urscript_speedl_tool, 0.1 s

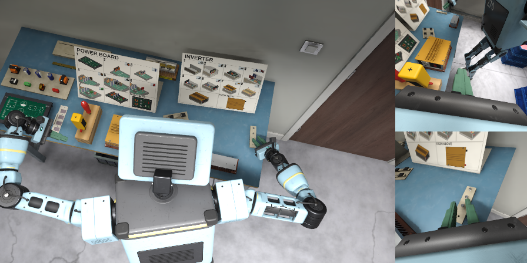R 406 1683 575, -36 57 74, 89 -1 45, 21. L -492 1481 493, 80 58 -17, -21 0 -98, 0. Base. Camera 1738, 6 94 34, 100 -6 0

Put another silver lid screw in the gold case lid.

speedl(in_tool([-0.033, 0.004, 0.091, 0.00, 0.00, 0.00]), a=5) # right
rq_move(206) # right
speedl(in_tool([0.000, 0.000, 0.000, 0.00, 0.00, 0.00]), a=5) # left
rq_move(255) # left
set_base([0.000, 0.000, 0.00])
